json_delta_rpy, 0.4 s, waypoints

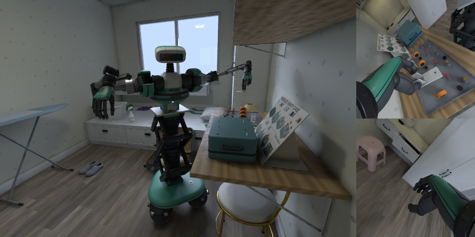R 422 -485 1118, 1 0 -100, 82 -57 1, 42, tips 15 18 125, 21 75 125, 4 76 125, -12 76 122, -28 78 109. L 146 657 1110, 0 0 -100, -64 77 0, 20, tips 15 -28 124, 23 -63 126, 6 -63 125, -10 -42 56, -22 -41 51. Base. Camera 1281 -508 1336, -87 39 -30, 42 91 -4

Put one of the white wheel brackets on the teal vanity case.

{"right": {"position": {"x": 0.6, "y": -5.2, "z": -2.6}, "rotation": {"roll": 0.3, "pitch": 0.1, "yaw": 0.0}, "thumb": {"thumb_x": 0.0, "thumb_y": 0.4, "thumb_z": -0.7}, "index": {"index_x": 0.0, "index_y": 0.2, "index_z": 0.0}, "middle": {"middle_x": 0.0, "middle_y": 0.1, "middle_z": 0.0}, "ring": {"ring_x": -0.1, "ring_y": 0.2, "ring_z": 0.0}, "little": {"little_x": 0.1, "little_y": -0.2, "little_z": 0.0}}, "left": {"position": {"x": 0.3, "y": -5.2, "z": 3.4}, "rotation": {"roll": 0.3, "pitch": 0.0, "yaw": 0.0}, "grip": 0.05, "thumb": {"thumb_x": 3.7, "thumb_y": -27.8, "thumb_z": -10.6}, "index": {"index_x": -2.3, "index_y": 16.1, "index_z": -5.9}, "middle": {"middle_x": -0.5, "middle_y": 12.8, "middle_z": -5.8}, "ring": {"ring_x": -0.2, "ring_y": -0.2, "ring_z": -0.2}, "little": {"little_x": 0.4, "little_y": 0.0, "little_z": -0.1}}, "base": {"forward": 16.5, "left": -76.9, "turn_left": 6.4}}
